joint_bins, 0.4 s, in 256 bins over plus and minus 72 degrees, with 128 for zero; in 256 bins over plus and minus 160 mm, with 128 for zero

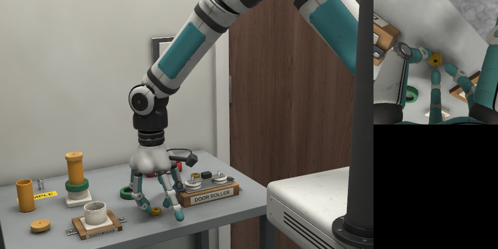R joints -42 31 107 0 42 -39, 444 344 30, 0 -1 -100, 17 99 -1, 32, tips 0 -25 146, 113 -37 129, 14 20 146, -14 19 147, -108 -35 134. Torso joints 666. Base. Camera -524 627 499, 90 -34 -27, -36 -93 -3

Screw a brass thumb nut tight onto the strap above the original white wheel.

128 130 128 128 125 128 52 128 128 128 128 128 128 128 128 128 128 128 128 128 128 128 128 128 128 128
